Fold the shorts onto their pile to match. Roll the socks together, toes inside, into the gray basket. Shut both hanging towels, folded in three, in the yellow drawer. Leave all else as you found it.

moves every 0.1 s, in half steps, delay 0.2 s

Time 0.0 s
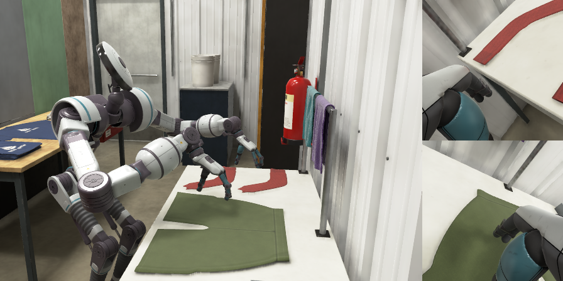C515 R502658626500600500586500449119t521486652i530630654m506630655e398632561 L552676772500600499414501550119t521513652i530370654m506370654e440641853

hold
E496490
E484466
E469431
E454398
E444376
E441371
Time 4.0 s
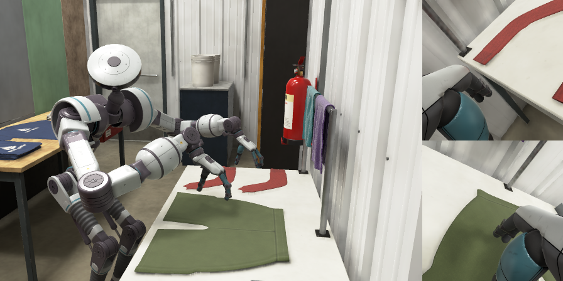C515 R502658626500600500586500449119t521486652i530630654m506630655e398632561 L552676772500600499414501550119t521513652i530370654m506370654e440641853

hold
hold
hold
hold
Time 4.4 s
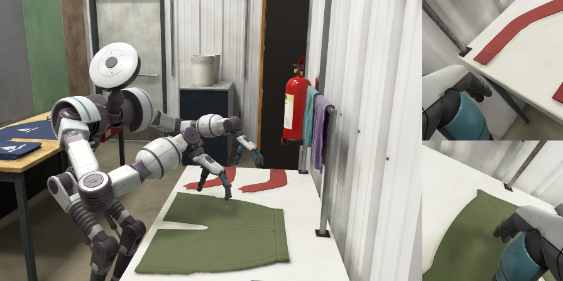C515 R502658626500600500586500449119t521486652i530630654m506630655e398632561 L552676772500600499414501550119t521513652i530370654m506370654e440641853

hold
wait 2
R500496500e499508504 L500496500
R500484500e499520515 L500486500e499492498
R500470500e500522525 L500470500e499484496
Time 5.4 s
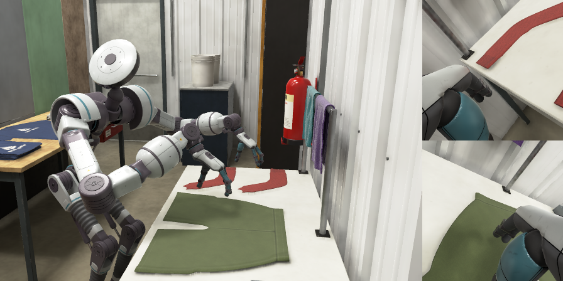C515 R503652626500600500586500449119t521486652i530630654m506630655e398636566 L552671772501600499414501550119t521513652i530370654m506370654e440638852

R500448500e501480521 L500448500e504458499
R502454499e500478519 L500454500e502460499
R502456499e499476517 L500456500e502462499
R500460500e497476516 L500460500e499464498
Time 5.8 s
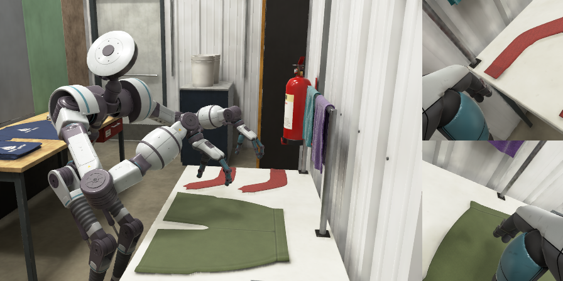C515 R503641626500600499586499449119t521486652i530630654m506630655e398633571 L552659772501600499414502551119t521513652i530370654m506370654e440630852

R501458502e495474516 L500458500e499462498
R500452500e496472518 L500452500e499458498
R500450500e496470520 L500450500e499456498
R500454500e494470521 L500454500e499456498
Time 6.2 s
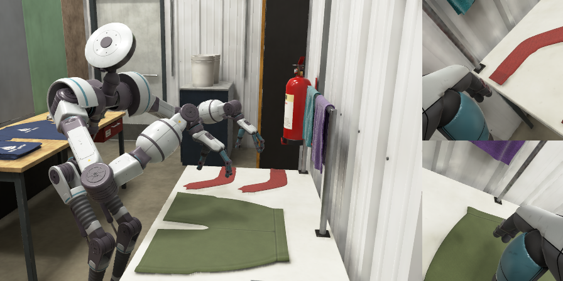C515 R503632626500600499586499449119t521486652i530630654m506630655e398628574 L553650772501600499414502551119t521513652i530370654m506370654e440622852

R500458500e491472524 L500456500e499456498
R500460500e490476527 L500458500e497456499
R498466501e487480530 L498466501e497458497
R498480501e485488530 L499478503e495466497
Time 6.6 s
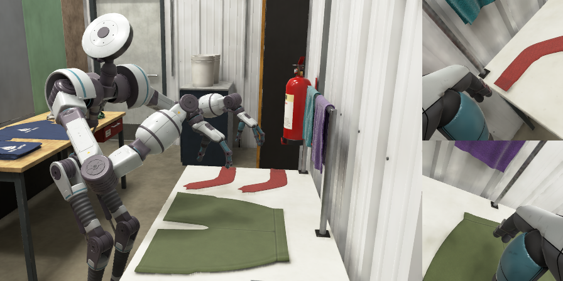C515 R503622626500600499586499449119t521486652i530630654m506630655e397622579 L553641772501600499414502551119t521513652i530370654m506370654e440613851

R499498503501500502500e489508531 L499496503501500502500e495480497
R501508502e496516520 L498504501
Re501512508
hold
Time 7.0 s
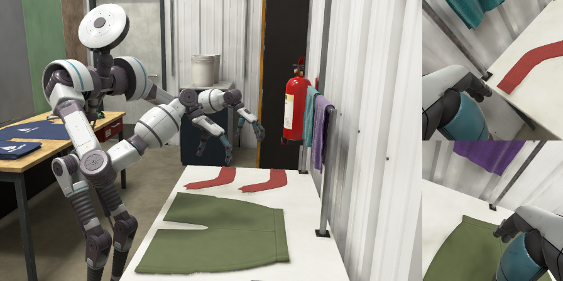C515 R502617626500600500586500449119t521486652i530630654m506630655e394619585 L552636772501600499414501551119t521513652i530370654m506370654e440606851

hold
hold
E504500
E519499
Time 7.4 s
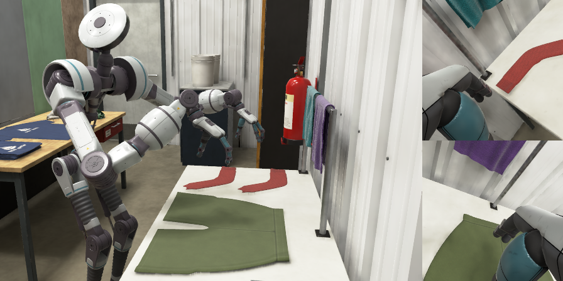C515 R503618626499600500586500449119t521486652i530630654m506630655e395621586 L552636772500600499414501551119t521513652i530370654m506370654e440606851

E546497
E579495
E611493
E638491
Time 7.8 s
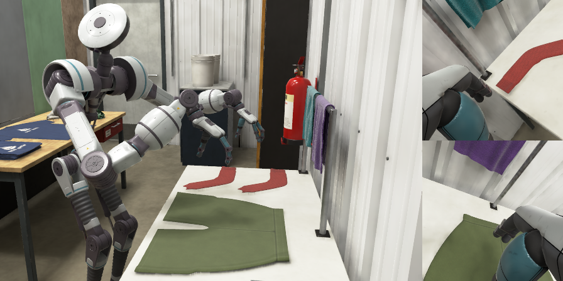C515 R503618626499600500586500449119t521486652i530630654m506630655e395621586 L552636772500600499414501551119t521513652i530370654m506370654e440606851

E655490
E663489
L500500500 E659490
E644491
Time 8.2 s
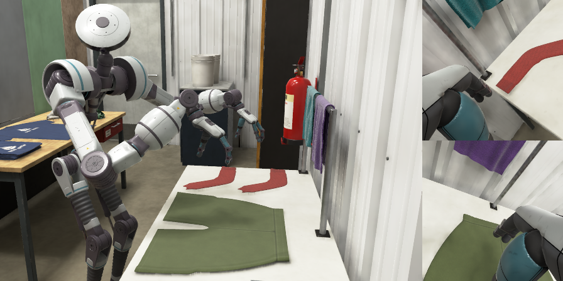C515 R503618626500600500586500449119t521486652i530630654m506630655e395621586 L552636772500600499414501551119t521513652i530370654m506370654e440606851

E620492
E588494
E553496
hold
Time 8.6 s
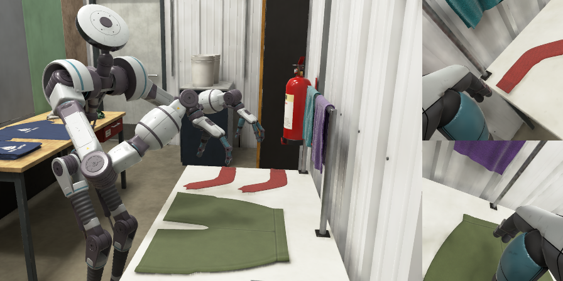C515 R503618626499600500586500449119t521486652i530630654m506630655e395621586 L552636772501600499414501551119t521513652i530370654m506370654e440606851

hold
hold
hold
hold
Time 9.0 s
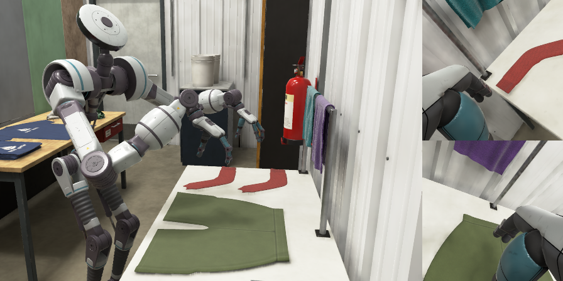C515 R503618626499600500586500449119t521486652i530630654m506630655e395621586 L552636772500600499414501551119t521513652i530370654m506370654e440606851

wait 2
B501498501
B502495503
R499500498 B504491506
B506487508
B508484510
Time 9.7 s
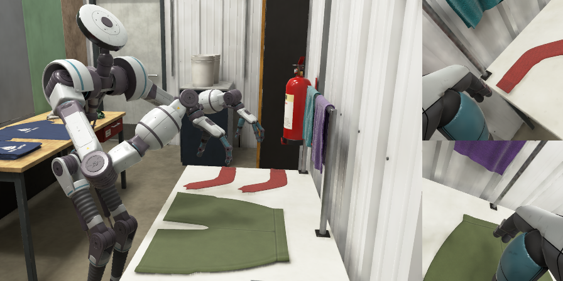C515 R503618626499600500586500449119t521486652i530630654m506630655e395621585 L552636772500600499414501550119t521513652i530370654m506370654e439606850

B510480512
B512477514
B513474516
B514472517
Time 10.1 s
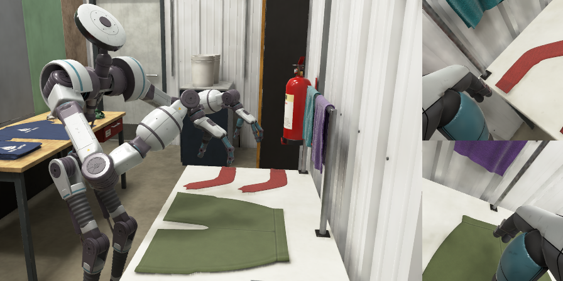C515 R504618623500600500588500452119t521486652i530630654m506630655e398621580 L550636770501600499412501548119t521513652i530370654m506370654e435606846

B515469519
B517467520
B518464522
B519463523
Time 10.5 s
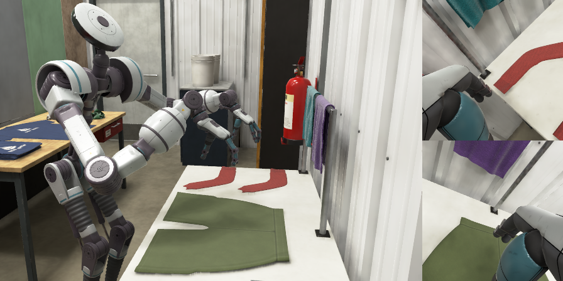C515 R508618618500600500590500456119t521486652i530630654m506630655e404621570 L546636767501600499410501544119t521513652i530370654m506370654e428606837

B520461524
B520460525
B521459525
B521459526
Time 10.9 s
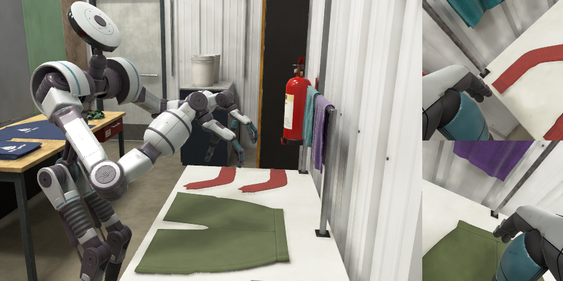C515 R513618611500600500592500462119t521486652i530630654m506630655e412621557 L542636763501600499407501538119t521513652i530370654m506370654e419606825

B521458526
B521458526
B521459525
B520460525
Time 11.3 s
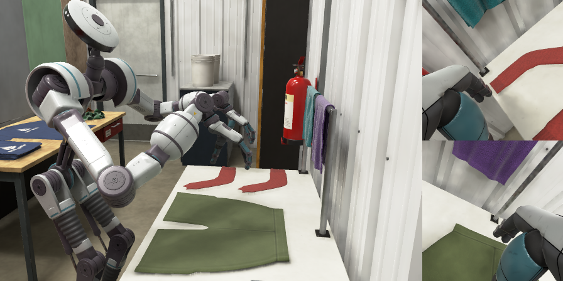C515 R520618605500600500595500469119t521486652i530630654m506630655e423621543 L537636758501600499405501531119t521513652i530370654m506370654e410606811

B520461524
B519462523
B519463522
B517465521
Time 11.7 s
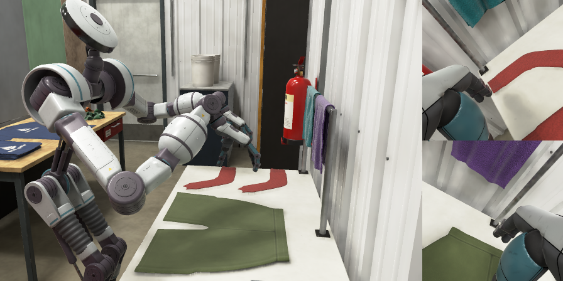C515 R526618599500600500597500475119t521486652i530630654m506630655e434621530 L533636752501600499403501524119t521513652i530370654m506370654e402606797

B516468520
B515471519
B514473517
B512476515
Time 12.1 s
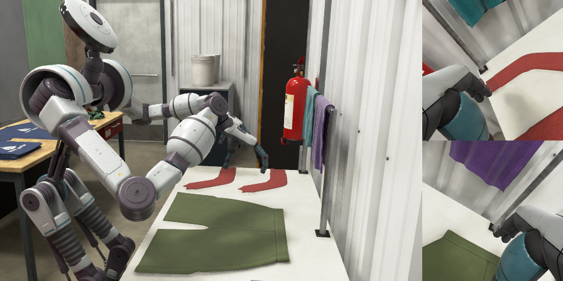C515 R532618593500600500598500481119t521486652i530630654m506630655e444621519 L530636747501600500402501518119t521513652i530370654m506370654e397606784

B510479513
B508482511
B507486508
B505489506
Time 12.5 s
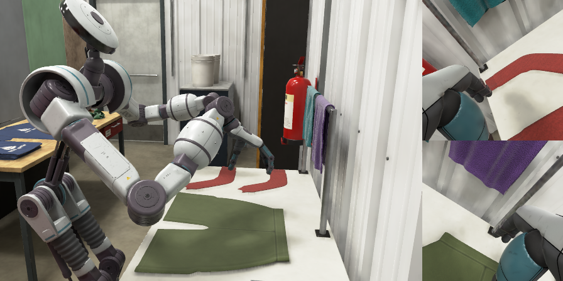C515 R537618590500600500599500486119t521486652i530630654m506630655e452621513 L527636744501600500401501514119t521513652i530370654m506370654e393606775

B504493504
hold
hold
hold
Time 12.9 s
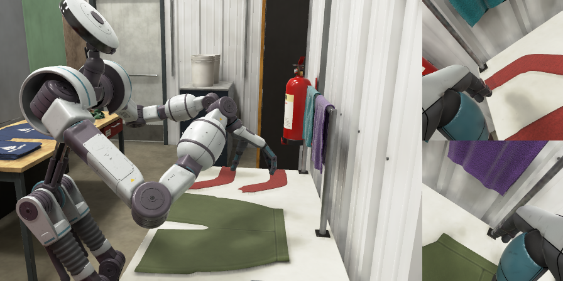C515 R539618589500600500599500488119t521486652i530630654m506630655e456621509 L526636742501600500401501512119t521513652i530370654m506370654e392606770

R482500514500494500500t500501500i500499500m500499500 L508500481500508500500t500499500i500501500m500501500
R465500526500486500500t500504501i500496501m500495500 L517500456500514500500t500496501i500504501m500504500
R456502534500482500500t500507501i500493501m500492500 L523500441500520500500t500493501i500507501m500508500
R456502534500482500500t500509501i500491501m500490500 L523500441500520500500t500491501i500509501m500510500
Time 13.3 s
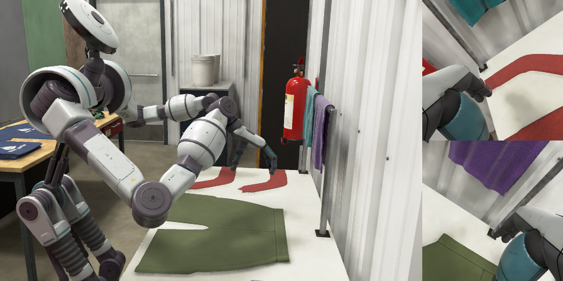C515 R538618590500600500599500489119t521487652i530629654m506630654e456621509 L527636741501600499401501514119t521513652i530371654m506370654e392606770

R454504536500480500500t500510500i500490500m500490500 L525500441500522500500t500490500i500510500m500511500
R452504540500480502500t500510500i500490500m500490500 L525500437500522500500t500490500i500510500m500511500
R448504540500478502500t500511500i500490500m500490500 L526498432498524500500t500489500i500510500m500510500
R447506543502476502500t500511500i500490500m500489500 L528500428498526500500t500489500i500510500m500510500
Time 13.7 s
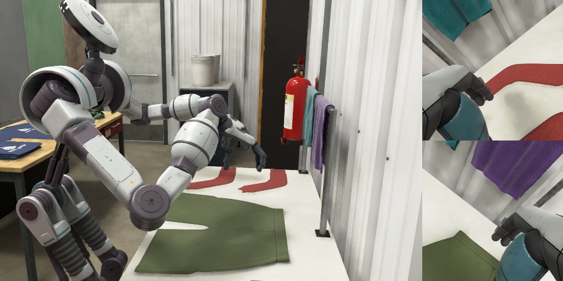C515 R529618596500600499600500502101t522497653i530618655m506619654e454623510 L532636729500600500404500528100t522503653i530382655m506381654e400603771

R445508543502474500500t500511500i500490500m500489500e492510499 L531500424498528498500t500489500i500510500m500510500
R443510545500474500500t500511500i500490500m500489500e494508503 L531502420500528498500t500489500i500510500m500511500
R441510547500472500500t500510500i500489500m500489500e495510505 L532502414500530500500t500490500i500510500m500511500
R440512552502470502500t500508500i500496500m500495500e491514509 L534500411498532500500t500499500i500501500m500501500
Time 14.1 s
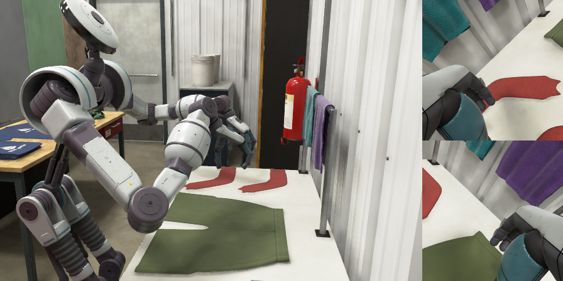C515 R518619605500600500598500518073t522511653i530605655m506605654e452626510 L537636714500600500410500545073t522489653i530396655m506395654e411603768

R438516552502468502500t500502500i500496500m500495500 L535502407498534500500t500488499i500508499m500504499
R438516554502468502500t500502500i500497500 L535502405498536500500t499500500i500503500m500503500
R438518554500468502500t500501500m500499500 L535502403500538500500t500498500i500503500m500504500
R440522554500466502500t500508499i500493499m500497499 L534502401500538500500t500495500i500504500
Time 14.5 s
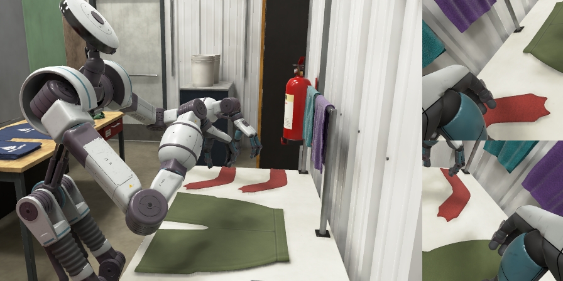C515 R506622615501600500593500538054t522521653i530596655m506595655e451628512 L544636696500600500423500563057t522480653i530404655m506402654e425610760

R442522553500464502500t500501500i500500499m499500500 L534502399500538500500t501483497i500511498m500504499
R444526553502464502500m500500501 L534504401500538500500t500499500i500501500m500501500
R448524551502466502500i500503500m500501500 L532502401500538500500t500506501i500495501
R449526548502466500500t500499500 L531504404498538500500i500493501
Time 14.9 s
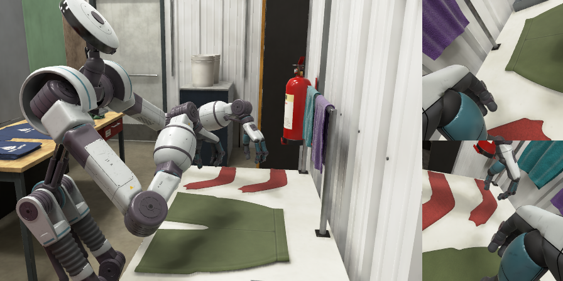C515 R495625625500600499583500556046t522525653i530590654m506592654e450631515 L550637679500600500439500580046t521475653i530409655m506406654e442615747

R455528546502466500500 L529506406498534500500
R457532545502466502500 L529512410500530500500
R463536543500468502500 L526522414500528498500
R465542541500470502500 L525532420500526498500
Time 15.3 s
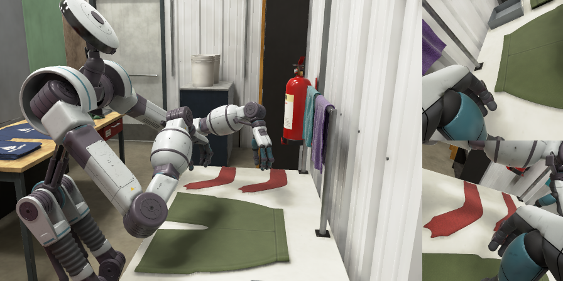C515 R483631636501600499564500576050t521523653i530593654m506593654e449634518 L557638656500600500466500594049t521477653i530407655m506407654e457617732

R468552536502472500500 L521542427500524500500
R472556534502472500500 L522544429500522500500
R475558529502474500500 L518548433500520500500
R479558527500476502500 L517550438500518498500
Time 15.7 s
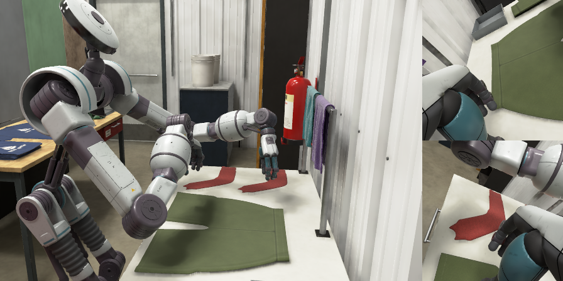C515 R476640645500600499546500589050t521523653i530593654m506593654e447636521 L562644640500600500484500599049t521477653i530407655m506407654e467619718

R481558524500478502500e490508501 L515550444500518498500
R483556524502480500500e492506501 L514548448500518498500
R485554522502480500500e490508501 L514544452500516500500
R484554520502482502500 L511546454500514500500
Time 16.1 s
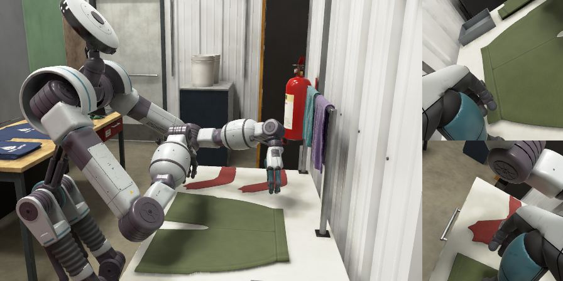C515 R471651650500600499530501595050t521523653i530593654m506593654e445639522 L565654627500600500498500600049t522477653i530407655m506407654e473620706

R486550520500482500500 L511542454500514500500
R488546518500484500500 L509538461500514498500
R493528511 L505524475
L503508492
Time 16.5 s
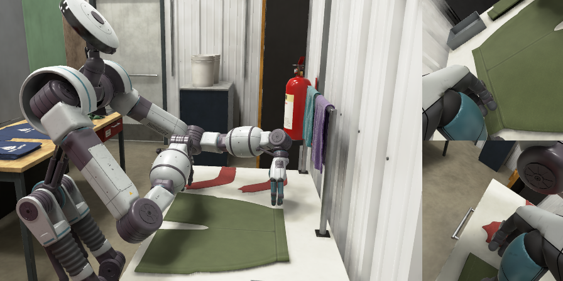C515 R468662655500600500517500598050t521523653i530593654m506593654e443641523 L568663617500600500509500600049t522477653i530407655m506407654e477620695

R500500500 L500500500500500500500
hold
R500500500500498500500
hold
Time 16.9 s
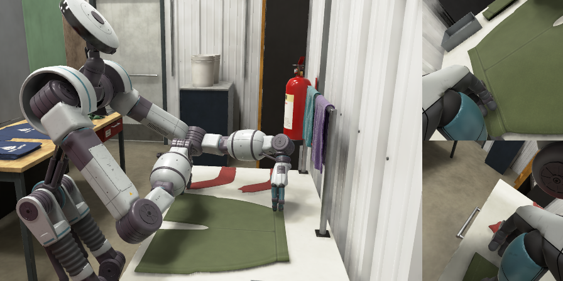C515 R467666656500600500513500599050t521523653i530593654m506593654e443641523 L569666614500600500513500599049t522477653i530407655m506407654e478620691

hold
hold
R500514500 L502514500
R500526500 L504526498
